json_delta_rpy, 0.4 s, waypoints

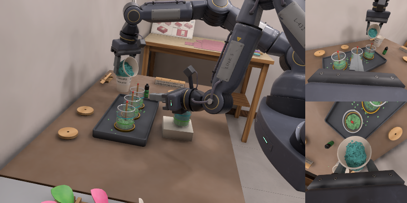R 687 -221 134, 10 -10 -99, 64 76 -1, 54. L 531 -15 126, 84 -48 -27, -50 -87 -1, 0. Base. Camera 454 824 462, 9 -92 -39, -98 -14 12

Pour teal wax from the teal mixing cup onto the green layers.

{"right": {"position": {"x": 0.3, "y": -2.0, "z": -2.0}, "rotation": {"roll": 0.5, "pitch": -0.1, "yaw": 0.4}, "grip": 0.46}, "left": {"position": {"x": 0.3, "y": 0.2, "z": 0.0}}, "base": {"forward": 0.1, "left": -0.1, "turn_left": 0.0}}
